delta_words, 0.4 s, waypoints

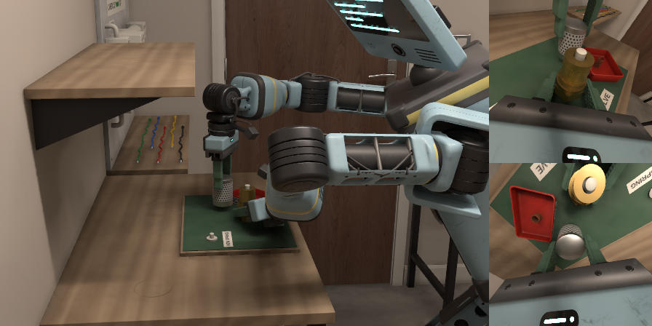R -54 486 1453, 0 100 -1, -32 -1 -95, 49. L 7 539 1388, -54 38 75, 82 1 58, 49. Base. Camera 1423, 0 29 96, 100 0 0

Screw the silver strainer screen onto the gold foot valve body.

R right 15 up 57 near 16 ccw 26 close 10 L right 0 close 10 B500500500
